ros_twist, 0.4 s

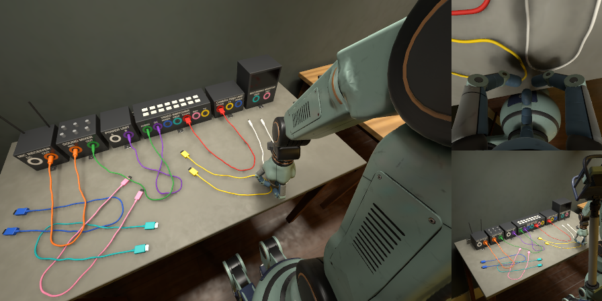R 237 -81 22, -10 2 -100, -71 -70 6, 18, tips 0 -18 132, 15 9 132, -14 8 132. Base. Camera 49 180 589, 56 -25 -79, -41 -91 0

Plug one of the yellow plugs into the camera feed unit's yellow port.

twist: {linear: {x: 0.035, y: 0.030, z: 0.096}, angular: {x: -0.03, y: 0.00, z: 0.46}}
gripper: {position: 0.023}
thumb: {thumb_x: 0.000, thumb_y: 0.000, thumb_z: 0.000}
index: {index_x: 0.000, index_y: 0.000, index_z: 0.000}
middle: {middle_x: 0.000, middle_y: 0.000, middle_z: 0.000}
cmd_vel: {linear: {x: 0.000, y: 0.000}, angular: {z: 0.000}}
